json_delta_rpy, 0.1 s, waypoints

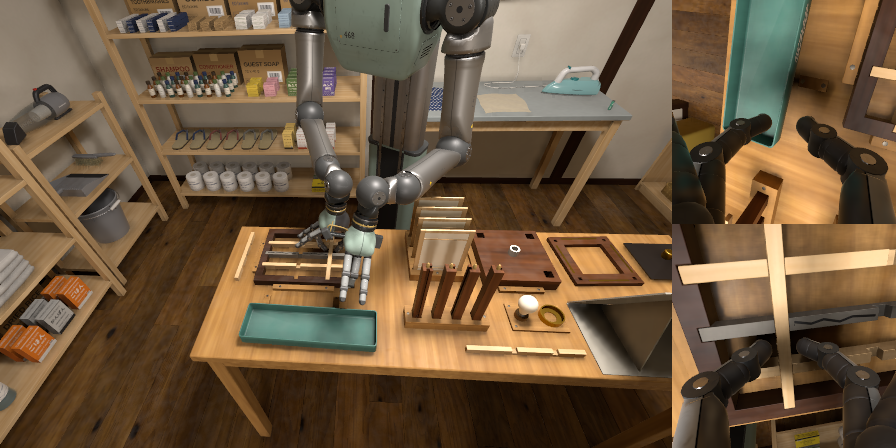R 428 71 35, 15 -6 -99, 53 -84 13, 21, tips 0 -20 145, 23 103 129, 0 19 146, -23 102 129. L 551 227 125, 42 -1 -91, -73 -60 -33, 21, tips 0 20 145, 23 -99 132, 0 -19 147, -23 -99 132. Base. Camera 961 526 794, -57 -46 -69, -60 80 -4

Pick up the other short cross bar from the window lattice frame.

{"right": {"position": {"x": -0.4, "y": 0.0, "z": -7.6}, "rotation": {"roll": 0.4, "pitch": -0.2, "yaw": 0.0}, "thumb": {"thumb_x": 0.0, "thumb_y": 0.3, "thumb_z": 0.1}, "index": {"index_x": 0.0, "index_y": -0.9, "index_z": 0.8}, "middle": {"middle_x": 0.0, "middle_y": -0.2, "middle_z": 0.1}, "ring": {"ring_x": 0.0, "ring_y": 0.0, "ring_z": 0.2}}, "left": {"position": {"x": -0.1, "y": -0.5, "z": 0.0}, "rotation": {"roll": 0.5, "pitch": 0.0, "yaw": -0.7}, "thumb": {"thumb_x": 0.0, "thumb_y": 0.8, "thumb_z": 0.1}, "index": {"index_x": 0.0, "index_y": -3.4, "index_z": -3.3}, "middle": {"middle_x": 0.0, "middle_y": 0.0, "middle_z": -0.1}, "ring": {"ring_x": 0.0, "ring_y": -3.4, "ring_z": -3.3}}, "base": {"forward": 0.3, "left": -0.4, "turn_left": 0.0}}
